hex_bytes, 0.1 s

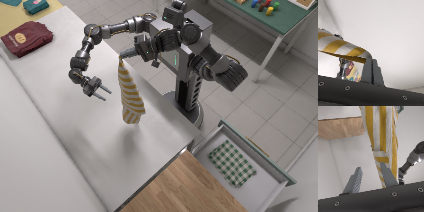R -332 1015 635, 84 22 -50, 50 2 86, 44. L -171 674 621, -95 30 -7, -30 -95 -3, 2. Base. Camera 2197, -3 88 48, 100 3 0

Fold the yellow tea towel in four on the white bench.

7FE7F580D7F17F2808A0D8047FF7FF800800800FFF800800800
